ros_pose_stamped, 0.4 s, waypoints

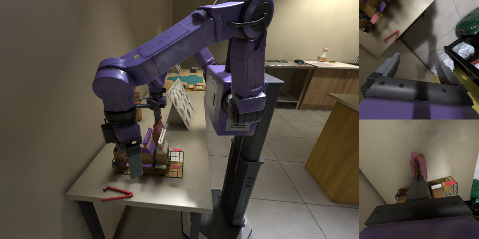R 401 -52 1016, 0 0 -100, -97 22 0, 3. L 440 420 1137, 0 0 -100, -51 86 0, 94. Base. Camera 330 764 1440, -5 -88 -47, -100 5 2
right_pose: {position: {x: 0.4006, y: -0.0515, z: 1.0160}, orientation: {x: 0.623, y: -0.783, z: 0.000, w: 0.002}}
right_gripper: {position: 0.0027}
left_pose: {position: {x: 0.4402, y: 0.4197, z: 1.1371}, orientation: {x: -0.267, y: 0.964, z: -0.001, w: 0.001}}
left_gripper: {position: 0.0940}
base: {forward: 0.0000, left: 0.0000, turn_left: 0.000}

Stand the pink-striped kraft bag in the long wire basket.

right_pose: {position: {x: 0.4091, y: -0.0405, z: 1.1177}, orientation: {x: 0.849, y: -0.528, z: 0.001, w: -0.003}}
right_gripper: {position: 0.0000}
left_pose: {position: {x: 0.4399, y: 0.4195, z: 1.1374}, orientation: {x: -0.267, y: 0.964, z: -0.001, w: 0.001}}
